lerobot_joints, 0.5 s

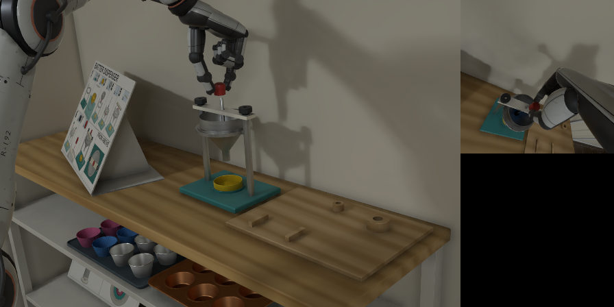R joints -48 28 61 -44 72 23, 600 500 270, 0 1 -100, 98 19 0, 9, tips 21 44 176, 22 86 178, 9 63 89, -15 60 80, -31 59 72. Torso joints 490. Camera 171 -675 539, 33 88 -33, 92 -37 -8
{"j1.pos": -47.6, "j2.pos": 27.7, "j3.pos": 61.3, "j4.pos": -44.1, "j5.pos": 72.4, "j6.pos": 22.7, "grip.pos": 7, "thumb_x.pos": 21.3, "thumb_y.pos": 43.9, "thumb_z.pos": 175.8, "index_x.pos": 22.1, "index_y.pos": 85.5, "index_z.pos": 177.5, "middle_x.pos": 9.2, "middle_y.pos": 63.2, "middle_z.pos": 89.3, "ring_x.pos": -14.5, "ring_y.pos": 60.5, "ring_z.pos": 79.8, "little_x.pos": -31.3, "little_y.pos": 59.3, "little_z.pos": 72.4, "t1.pos": 489.9}

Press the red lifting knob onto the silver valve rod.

{"j1.pos": -47.9, "j2.pos": 30.0, "j3.pos": 58.9, "j4.pos": -44.2, "j5.pos": 72.4, "j6.pos": 23.1, "grip.pos": 0, "thumb_x.pos": 24.5, "thumb_y.pos": 74.1, "thumb_z.pos": 165.3, "index_x.pos": 27.3, "index_y.pos": 56.2, "index_z.pos": 165.9, "middle_x.pos": 9.1, "middle_y.pos": 62.7, "middle_z.pos": 90.0, "ring_x.pos": -14.4, "ring_y.pos": 60.1, "ring_z.pos": 80.0, "little_x.pos": -30.8, "little_y.pos": 59.3, "little_z.pos": 72.5, "t1.pos": 489.9}
